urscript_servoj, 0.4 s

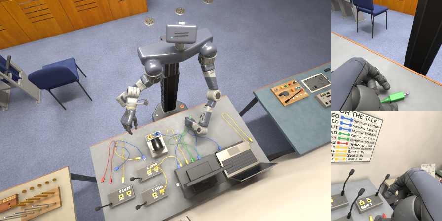R joints 83 63 -35 121 43 -100 47, 409 -470 475, 46 -3 -89, 60 -72 34, 20, tips 15 23 124, 15 71 125, 7 43 74, -10 40 66, -21 39 60. L joints -5 48 -72 32 89 -99 -83, 326 26 26, -48 39 -79, 63 78 0, 14, tips 15 -27 124, 15 -67 125, 6 -43 74, -10 -40 66, -22 -39 60. Torso joints 709. Base. Camera 796 -407 1477, -40 16 -90, 37 93 0
servoj([1.4555, 1.1001, -0.6143, 2.1152, 0.7496, -1.7450, 0.8177]) # right
rq_move(203) # right
set_thumb([0.015, 0.023, 0.124]) # right
set_index([0.015, 0.071, 0.125]) # right
set_middle([0.007, 0.043, 0.074]) # right
set_ring([-0.010, 0.040, 0.066]) # right
set_little([-0.021, 0.039, 0.060]) # right
servoj([-0.0814, 0.8365, -1.2505, 0.5544, 1.5580, -1.7340, -1.4543]) # left
rq_move(219) # left
set_thumb([0.015, -0.027, 0.124]) # left
set_index([0.015, -0.067, 0.125]) # left
set_middle([0.006, -0.043, 0.074]) # left
set_ring([-0.010, -0.040, 0.066]) # left
set_little([-0.022, -0.039, 0.060]) # left
set_torso([0.709])
set_base([0.000, 0.000, 0.0000])

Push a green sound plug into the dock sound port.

set_thumb([0.014, 0.023, 0.124]) # right
set_middle([0.006, 0.044, 0.074]) # right
set_ring([-0.010, 0.041, 0.066]) # right
servoj([-0.0650, 0.8103, -1.2581, 0.5616, 1.5403, -1.7169, -1.4673]) # left
set_thumb([0.014, -0.027, 0.125]) # left
set_middle([0.007, -0.044, 0.074]) # left
set_little([-0.021, -0.040, 0.059]) # left
set_base([0.000, 0.000, 0.0002])
